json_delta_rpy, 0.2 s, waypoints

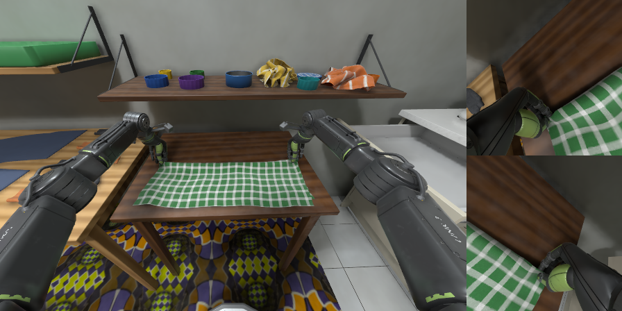R 666 -274 783, -32 -1 -95, 95 2 -32, 0, tips 16 43 124, 22 57 124, 5 58 124, -13 56 122, -28 57 110. L 652 325 782, -31 -1 -95, -95 -3 31, 0, tips 14 -44 122, 25 -52 126, 3 -55 126, -13 -51 122, -28 -53 110. Base. Head 0 38. Camera 110 0 1245, 79 0 -62, 0 -100 0

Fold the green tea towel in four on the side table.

{"right": {"position": {"x": -0.7, "y": -0.1, "z": -1.0}, "grip": 0.40, "thumb": {"thumb_x": -1.0, "thumb_y": -26.0, "thumb_z": 1.0}, "index": {"index_x": -1.0, "index_y": 18.0, "index_z": 1.0}, "middle": {"middle_x": -0.7, "middle_y": 14.2, "middle_z": 0.4}, "ring": {"ring_x": 1.0, "ring_y": 18.0, "ring_z": 0.0}, "little": {"little_x": 0.0, "little_y": 21.0, "little_z": 0.0}}, "left": {"position": {"x": -0.6, "y": 0.3, "z": -1.4}, "grip": 0.40, "thumb": {"thumb_x": 1.0, "thumb_y": 28.0, "thumb_z": 2.0}, "index": {"index_x": -2.0, "index_y": -25.0, "index_z": 0.0}, "middle": {"middle_x": 1.0, "middle_y": -18.0, "middle_z": 0.0}, "ring": {"ring_x": -1.0, "ring_y": -29.0, "ring_z": 1.0}, "little": {"little_x": 1.0, "little_y": -25.0, "little_z": 0.0}}, "head": {"pan": 0.0, "tilt": -0.1}}
